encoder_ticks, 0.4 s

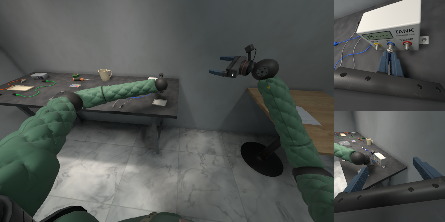R joints 39 40 -16 120 -106 53 -26, 789 -192 310, 63 77 -14, 76 -56 34, 110. L joints 75 37 -84 98 -157 87 50, 947 197 47, 72 37 -58, 1 -85 -53, 7. Torso joints 562. Camera 146 8 527, 74 8 -67, 11 -99 0
2489,2501,1871,3408,844,2647,1751,110,2901,2467,1091,3161,258,3040,2613,7,562

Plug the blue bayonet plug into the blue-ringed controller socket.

2488,2501,1872,3409,844,2646,1750,110,2961,2447,990,3151,247,3075,2603,0,563
